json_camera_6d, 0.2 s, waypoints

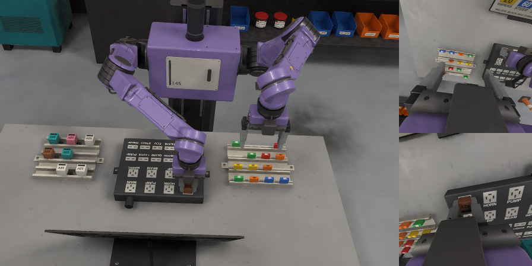R -35 165 1159, -5 68 73, -100 -4 -3, 28. L 171 26 1034, -5 68 74, -100 -6 -2, 94. Base. Camera 1030, 5 -67 -74
{"right": {"position": [-0.035, 0.165, 1.159], "rotation": [-0.012, 0.735, -0.678, -0.999, -0.042, -0.028], "gripper": 0.028}, "left": {"position": [0.171, 0.026, 1.034], "rotation": [-0.030, 0.735, -0.677, -0.998, -0.055, -0.016], "gripper": 0.094}, "base": [0.000, 0.000, 0.000]}

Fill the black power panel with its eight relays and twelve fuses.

{"right": {"position": [-0.035, 0.165, 1.159], "rotation": [-0.012, 0.738, -0.674, -0.999, -0.042, -0.029], "gripper": 0.018}, "left": {"position": [0.171, 0.028, 1.033], "rotation": [-0.030, 0.737, -0.676, -0.998, -0.055, -0.016], "gripper": 0.094}, "base": [0.000, 0.000, 0.000]}
